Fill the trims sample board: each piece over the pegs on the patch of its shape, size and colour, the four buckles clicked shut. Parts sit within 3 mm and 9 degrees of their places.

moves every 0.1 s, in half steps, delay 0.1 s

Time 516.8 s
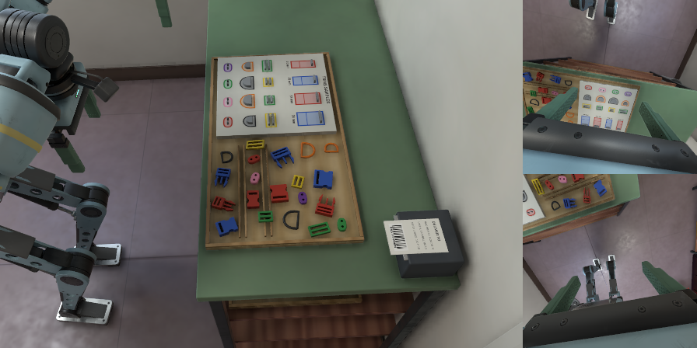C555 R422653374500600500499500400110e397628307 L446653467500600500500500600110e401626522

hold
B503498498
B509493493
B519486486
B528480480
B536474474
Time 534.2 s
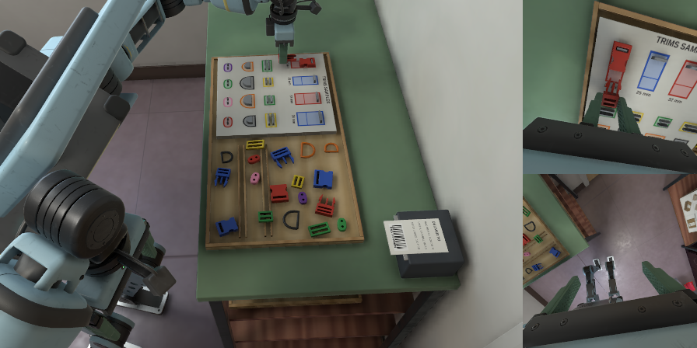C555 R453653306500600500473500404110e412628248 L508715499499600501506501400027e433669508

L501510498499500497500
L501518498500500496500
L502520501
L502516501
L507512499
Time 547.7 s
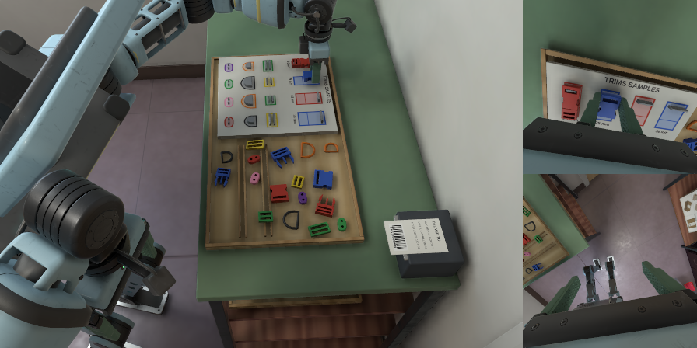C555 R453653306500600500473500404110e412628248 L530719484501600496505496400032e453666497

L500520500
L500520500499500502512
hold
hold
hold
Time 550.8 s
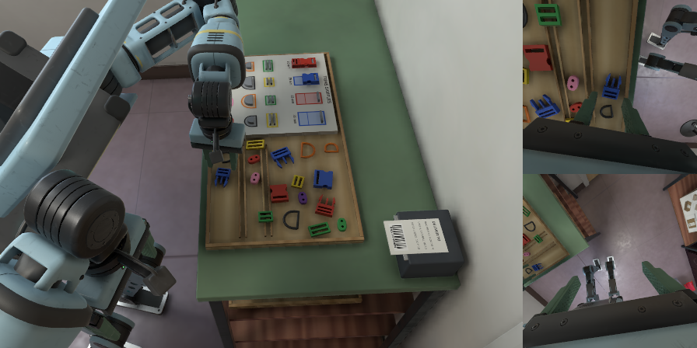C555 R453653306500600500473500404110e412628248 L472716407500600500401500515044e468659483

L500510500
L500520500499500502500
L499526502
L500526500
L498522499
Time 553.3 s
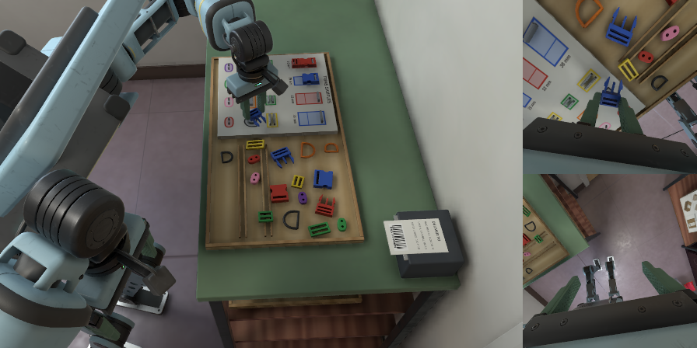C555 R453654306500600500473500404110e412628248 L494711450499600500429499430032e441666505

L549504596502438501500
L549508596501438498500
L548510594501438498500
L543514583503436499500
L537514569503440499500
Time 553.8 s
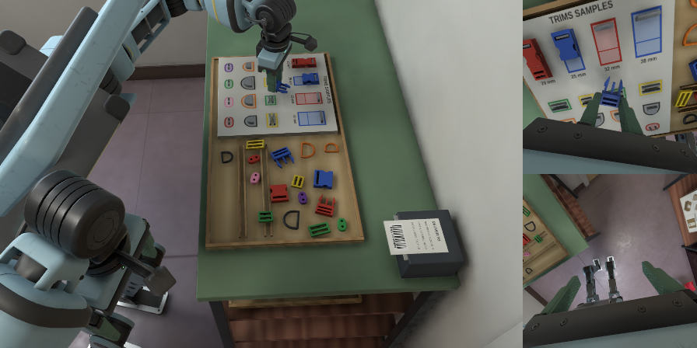C555 R453653306500600500473500404110e412628248 L505713473499600500474500404032e437668507

L526514547501452498500
L515510527501466498500
L507506513500484500500
L503502504500496500500
hold
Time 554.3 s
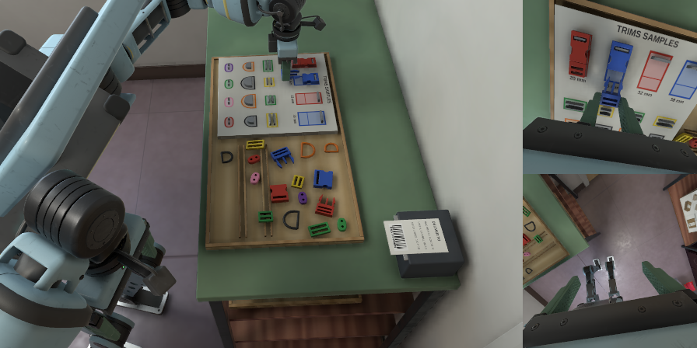C555 R453653306500600500473500404110e412628248 L510715483499600500506500400032e438668506

hold
L499506497501500498500
L499514497
L501520498
L503518499
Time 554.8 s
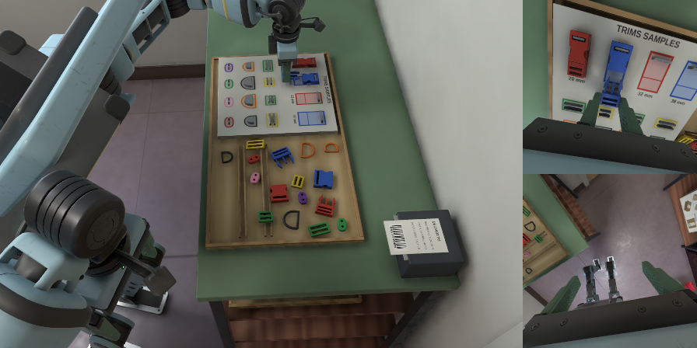C555 R453653306500600500473500404110e412628248 L510717482500600501506501400032e437669507

L504512500
L509508500
L518504501
L525500500
L530500501
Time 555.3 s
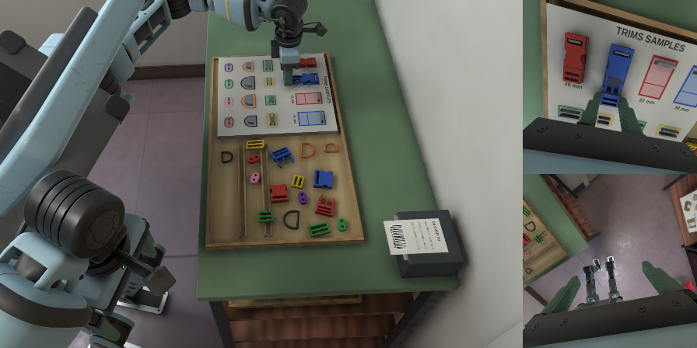C555 R453653306500600500473500404110e412628248 L513720482500600501506501400032e440669505

L527500501501500498500
Re498500499 L521500500e516490493
L513500501500500500510
L509500500
hold
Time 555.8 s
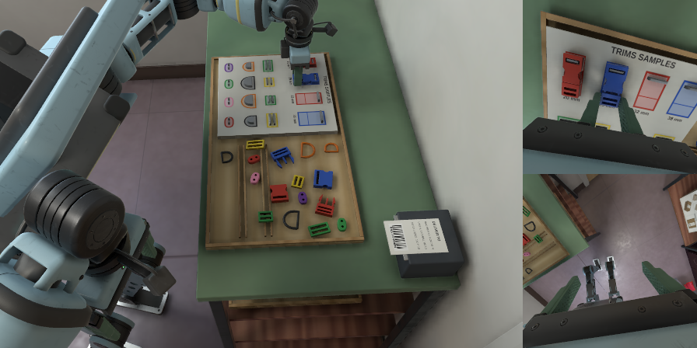C555 R453653306500600500473500404110e411627248 L518720483500600501506501400042e444667503

hold
hold
L499494502
L500490500500504500500
L503488499500522500500
L506490501500546500540
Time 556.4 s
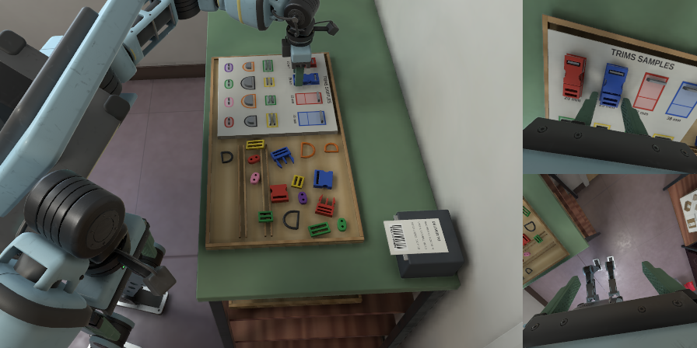C555 R453653306500600500473500404110e411627248 L518719483500600501503501400042e445667503

L511494501500574500540
L513498501500594500536
L513500501500604500500
L512500502502604501500
Re498500499 L512500502502604501500e511492492
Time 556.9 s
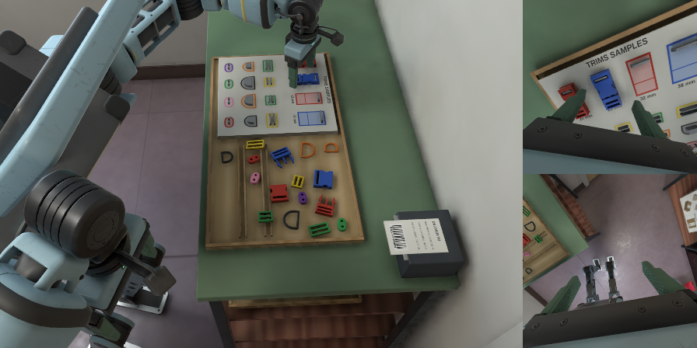C555 R453653306500600500473500404110e411627248 L521718483500600501432500426083e447667502

L513500501499602502500
L512502500499584502500
L509508500500562500500
L504512500501534498500
L500516500500512500500
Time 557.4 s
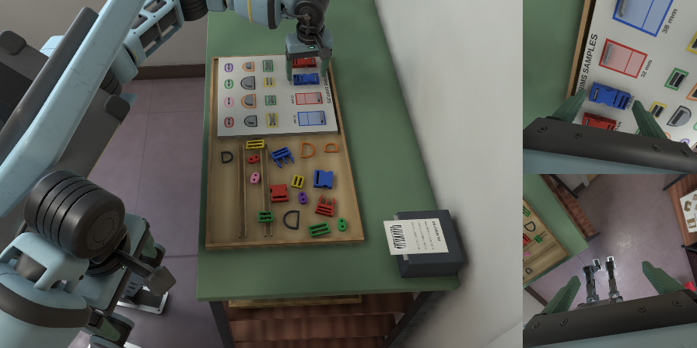C555 R453653306500600500473500404110e411627248 L524719483499600501400499493083e450666500

L499516502
L500512500500500500460
L500508500500500500460
L500504500500500500460
L500504500500500500460
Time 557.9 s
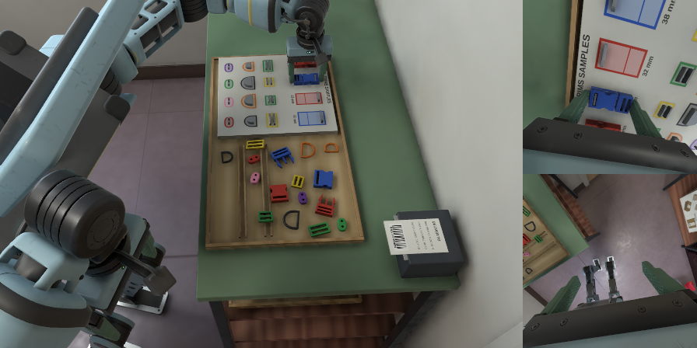C555 R453653306500600500473500404110e411627248 L524721483499600501400499494067e450667500

L500506500499500502460
L503514499500500509460
L504524500499500513460
L507534499500500512500
L511540501499500511500
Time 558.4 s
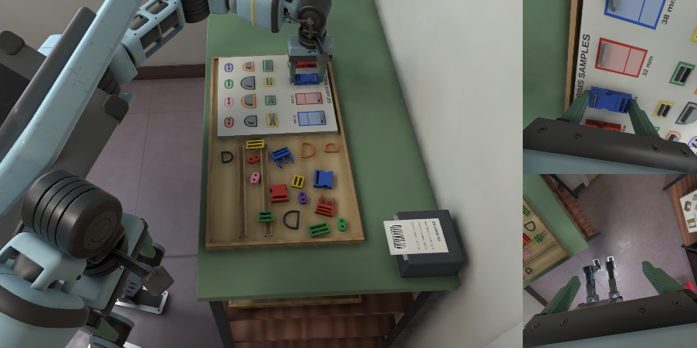C555 R452653306500600500473500404110e411627248 L524721483496600501400496494067e452666499

L512542502
L508542502
hold
L501540503
L496532503499498511500
L492522502500498509500
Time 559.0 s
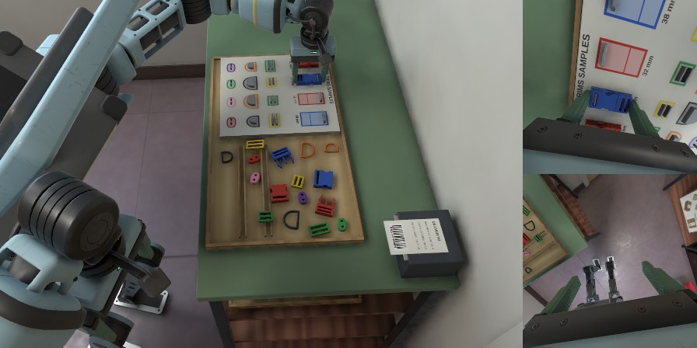C555 R452653306500600500473500404110e411627248 L526721483497600501400497495066e453666498

L490512501501498503500
L488504500499498497500
L490502501499500497500
hold
hold
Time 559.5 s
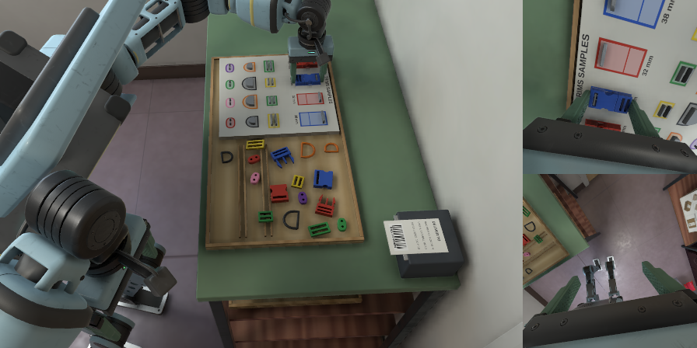C555 R453653306500600500473500404110e411627248 L525721483499600500400499494066e450667500

hold
hold
hold
L496502503500498500517
hold
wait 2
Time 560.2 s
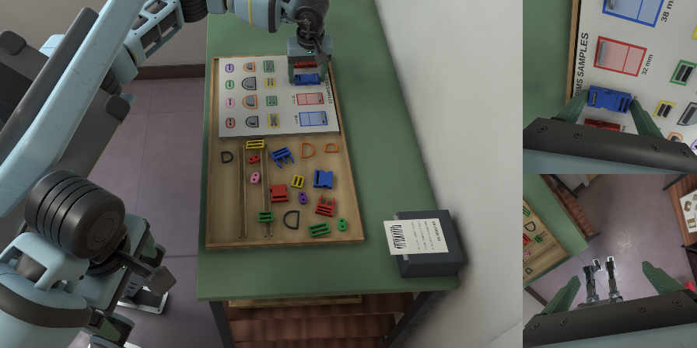C555 R453653306500600500473500404110e411627248 L524722484499600500400499494083e449667500

L501498498
L501488498
L498474495500502500500
L494462478500508500500
L490460453502516501500
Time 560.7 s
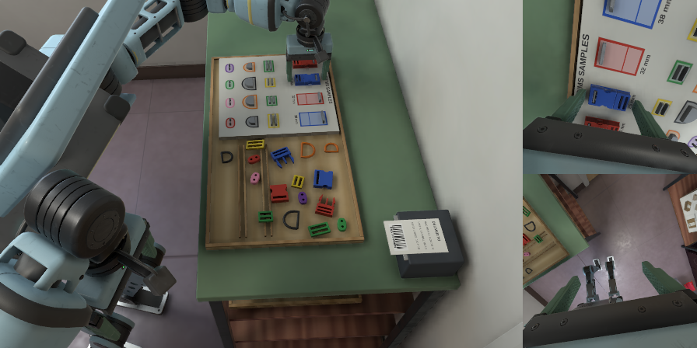C555 R453653306500600500473500404110e411627248 L524718483499600500400499495083e449666500

L483468420502532501500e509486491
L479480394500546500472e514486487
L475490385500552500500e520488484
L474496382499552502500e528490479
L473498380499552502500e537488470
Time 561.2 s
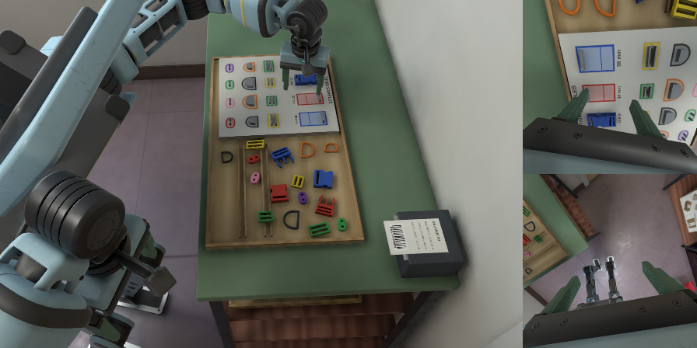C555 R453653306500600500473500404110e411627248 L518712455500600501406499535055e455663496

L473502380499552502500e539488467
L475504381498552499500e542488462
L475504381498552499500
L474506382499552502500
L474510382499552502500
